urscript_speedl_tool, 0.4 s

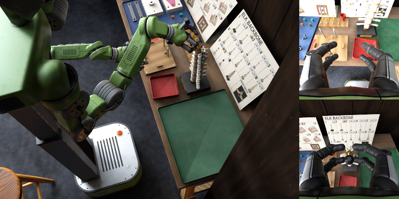R 135 999 817, 77 60 22, 27 0 -96, 15, tips 19 -16 131, 18 16 131, -18 17 131, -18 -17 131. L -123 1197 870, 77 60 22, 27 0 -96, 60, tips 18 38 147, 18 -38 147, -18 -38 146, -18 37 146. Base. Camera 2196, -6 88 47, 100 7 0

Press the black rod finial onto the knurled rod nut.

speedl(in_tool([0.000, 0.005, -0.001, 0.00, 0.00, 0.00]), a=5) # right
rq_move(224) # right
set_thumb([0.000, 0.000, 0.000]) # right
set_index([0.000, 0.000, 0.000]) # right
set_middle([0.000, -0.003, 0.000]) # right
set_ring([0.000, 0.003, -0.002]) # right
speedl(in_tool([0.000, 0.000, 0.000, 0.00, 0.00, 0.00]), a=5) # left
rq_move(133) # left
set_thumb([0.000, 0.000, 0.000]) # left
set_index([0.000, 0.000, 0.000]) # left
set_middle([0.000, 0.000, 0.000]) # left
set_ring([0.000, 0.000, 0.000]) # left
set_base([0.000, 0.000, 0.000])
